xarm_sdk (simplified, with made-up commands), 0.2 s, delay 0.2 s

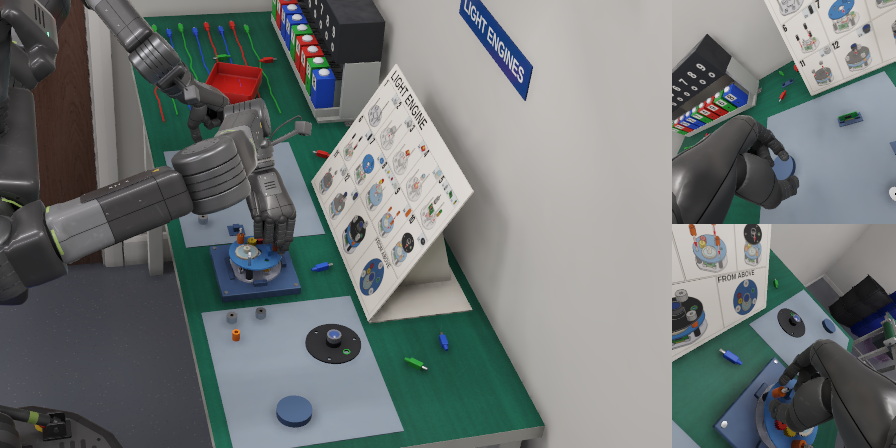R 519 -22 63, 0 0 -100, 24 -97 0, 11, tips 15 29 124, 15 65 126, 6 43 74, -10 40 66, -22 40 59. L 443 247 112, 0 0 -100, -94 -35 0, 11, tips 15 -28 124, 15 -66 125, 6 -43 74, -10 -40 66, -21 -39 59. Base. Camera 163 -1469 1246, 24 76 -60, 97 -25 8
right.set_servo_cartesian([519.3, -21.8, 63.2, -180.0, 0.0, 13.9])
right.set_gripper_position(93)
right.move_thumb(15.1, 28.6, 124.3)
right.move_index(15.0, 65.1, 125.6)
right.move_middle(5.9, 43.0, 73.7)
right.move_ring(-9.8, 40.2, 65.8)
right.move_little(-21.8, 39.6, 59.2)
left.set_servo_cartesian([442.6, 247.0, 111.6, 179.9, -0.1, -69.3])
left.set_gripper_position(98)
left.move_thumb(15.3, -28.4, 123.9)
left.move_index(15.1, -65.7, 125.3)
left.move_middle(6.3, -43.3, 74.3)
left.move_ring(-9.9, -40.0, 66.1)
left.move_little(-21.5, -39.1, 59.5)
base.move(0.0, 0.0, 0.0)

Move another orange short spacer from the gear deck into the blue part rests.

right.set_servo_cartesian([519.3, -21.7, 63.7, -179.9, 0.0, 13.9])
right.set_gripper_position(55)
right.move_thumb(15.1, 32.5, 124.3)
right.move_index(16.0, 59.1, 125.6)
right.move_middle(6.2, 43.3, 73.5)
right.move_ring(-9.9, 40.1, 65.7)
right.move_little(-21.6, 39.6, 59.3)
left.set_servo_cartesian([442.4, 246.7, 111.6, 179.9, 0.0, -69.3])
left.set_gripper_position(99)
left.move_thumb(15.4, -28.2, 124.0)
left.move_index(14.8, -65.2, 125.2)
left.move_middle(6.2, -43.3, 73.9)
left.move_ring(-9.9, -40.0, 65.9)
left.move_little(-21.0, -39.1, 59.3)
base.move(0.0, -0.1, 0.0)
